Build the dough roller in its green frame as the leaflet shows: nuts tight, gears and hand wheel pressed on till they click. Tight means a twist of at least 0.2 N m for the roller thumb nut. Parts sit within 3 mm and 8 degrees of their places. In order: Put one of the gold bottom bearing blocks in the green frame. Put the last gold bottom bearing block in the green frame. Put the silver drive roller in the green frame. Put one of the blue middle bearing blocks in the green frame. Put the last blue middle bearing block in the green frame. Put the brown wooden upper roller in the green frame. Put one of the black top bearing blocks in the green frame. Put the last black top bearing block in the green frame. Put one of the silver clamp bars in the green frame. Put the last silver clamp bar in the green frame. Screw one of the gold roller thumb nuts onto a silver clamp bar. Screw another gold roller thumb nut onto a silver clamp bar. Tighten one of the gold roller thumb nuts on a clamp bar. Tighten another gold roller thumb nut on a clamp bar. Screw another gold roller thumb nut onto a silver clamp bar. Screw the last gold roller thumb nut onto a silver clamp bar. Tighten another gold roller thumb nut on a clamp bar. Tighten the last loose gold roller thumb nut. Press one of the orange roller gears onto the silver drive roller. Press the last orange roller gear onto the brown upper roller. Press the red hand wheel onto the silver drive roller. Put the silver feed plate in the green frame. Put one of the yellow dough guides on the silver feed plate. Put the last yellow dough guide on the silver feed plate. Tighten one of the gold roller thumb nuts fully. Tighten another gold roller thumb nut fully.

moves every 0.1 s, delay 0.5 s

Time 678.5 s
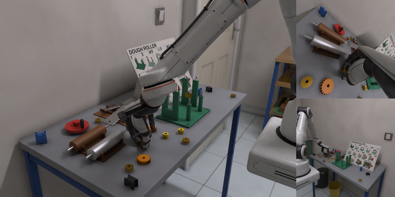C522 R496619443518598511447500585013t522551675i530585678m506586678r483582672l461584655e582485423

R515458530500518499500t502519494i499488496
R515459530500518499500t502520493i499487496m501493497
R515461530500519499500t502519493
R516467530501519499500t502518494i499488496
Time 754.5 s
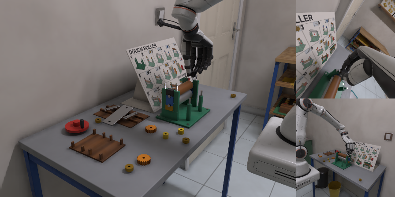C522 R549580529500600500557500582014t521549675i529584678m506585678r482580673l461582655e611475442

hold
R501500500
hold
R501500500t502518495i499488496
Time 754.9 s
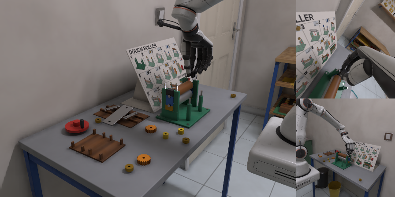C522 R548580529499600499557501582014t521550675i530584678m505585678r482580673l461582655e611475442

hold
Rt501517495
Rt501516495i499489496m501494498
R500500499502501499500t501515495i499490496
R499501498504501499500t501514495
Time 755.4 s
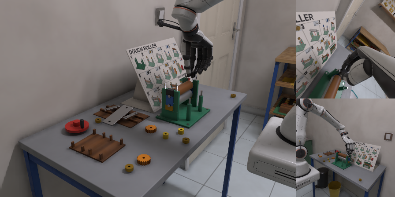C522 R549580529499600499557501582014t521549676i530584678m505585678r482580673l461582655e611475442

R499504498503501499500i500490497
R501505499t501516495
R501507500t502518494i499488496
R501508500i499488496m500493497
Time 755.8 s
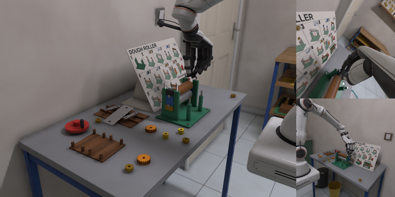C522 R549580529500600500557501582014t521549676i530584678m506585678r482580673l461582655e611475442

R501506500t502519494i499487496m500492497r500499500l500499500
R501502500
hold
hold
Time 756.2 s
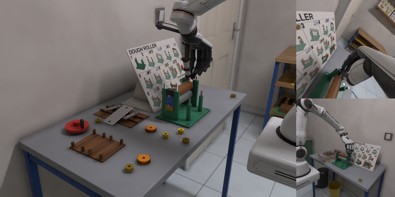C522 R548582528501600503558497581014t521549676i530584678m506585678r482580673l461582655e610475443

R501502500t501517495i499488496m500493497
R501505500t501513496i500491497m500495498
R501504500t500504499i500497499m500498499
R501502500t500499500i500501500m500501500r500501500l500501500
